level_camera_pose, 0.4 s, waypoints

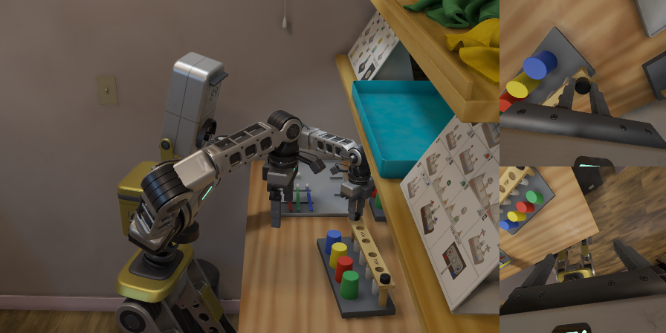R 71 701 1153, 0 100 0, -29 0 -96, 110. L 329 968 1559, 0 100 0, 77 0 64, 27. Base. Camera 1932, 0 46 89, 100 1 0
R518675538500600500471500404110 L582742640500600500577500564027 B500500500

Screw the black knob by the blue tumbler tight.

R518675539 L582742640500600500598500482024
